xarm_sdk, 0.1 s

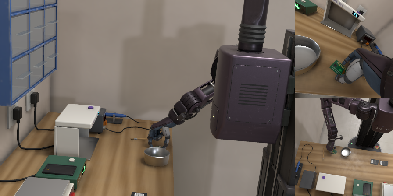R 259 -356 12, 6 17 -98, 95 -31 0, 23, tips 12 13 104, 12 60 106, 5 37 62, -8 34 55, -18 32 50. Camera 271 1085 594, 2 -96 -27, -100 -4 7
arm.set_servo_cartesian([259.0, -356.2, 12.3, 179.7, -10.5, 71.8])
arm.set_gripper_position(239)
arm.move_thumb(12.4, 13.1, 104.3)
arm.move_index(12.1, 60.3, 105.8)
arm.move_middle(5.3, 36.5, 62.2)
arm.move_ring(-8.5, 34.1, 55.1)
arm.move_little(-17.6, 32.5, 50.1)

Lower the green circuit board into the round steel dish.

arm.set_servo_cartesian([257.3, -356.4, 8.9, 180.1, -10.6, 71.5])
arm.set_gripper_position(185)
arm.move_thumb(13.1, 14.1, 104.3)
arm.move_index(12.9, 50.7, 105.1)
arm.move_middle(5.3, 36.6, 62.2)
arm.move_ring(-8.6, 34.2, 55.0)
arm.move_little(-17.3, 32.4, 50.1)
